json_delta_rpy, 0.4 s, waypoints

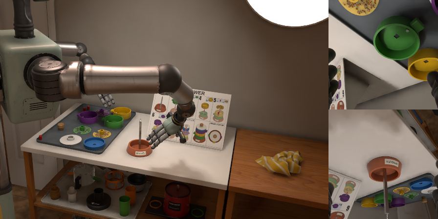R 604 -83 168, -4 54 -84, -100 -7 0, 126, tips 0 -75 145, 23 74 147, 0 74 147, -23 74 147. L 550 442 168, 38 -21 -90, 20 97 -14, 118, tips 0 68 146, 23 -68 147, 0 -68 147, -23 -68 147. Base. Camera -217 -1292 937, 51 76 -39, 84 -53 6

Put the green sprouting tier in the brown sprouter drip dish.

{"right": {"position": {"x": -0.1, "y": -0.3, "z": 0.0}, "thumb": {"thumb_x": 0.0, "thumb_y": 0.1, "thumb_z": 0.0}, "index": {"index_x": 0.0, "index_y": -0.1, "index_z": 0.0}, "middle": {"middle_x": 0.0, "middle_y": -0.1, "middle_z": 0.0}, "ring": {"ring_x": 0.0, "ring_y": -0.1, "ring_z": 0.0}}, "left": {"position": {"x": 20.3, "y": 8.6, "z": -78.9}, "rotation": {"roll": 6.7, "pitch": -8.7, "yaw": -14.6}, "grip": 0.97, "thumb": {"thumb_x": 0.0, "thumb_y": 2.6, "thumb_z": -1.2}, "index": {"index_x": 0.0, "index_y": -1.6, "index_z": -0.4}, "middle": {"middle_x": 0.0, "middle_y": -1.5, "middle_z": -0.4}, "ring": {"ring_x": 0.0, "ring_y": -1.5, "ring_z": -0.4}}, "base": {"forward": 0.2, "left": -0.1, "turn_left": 0.0}}
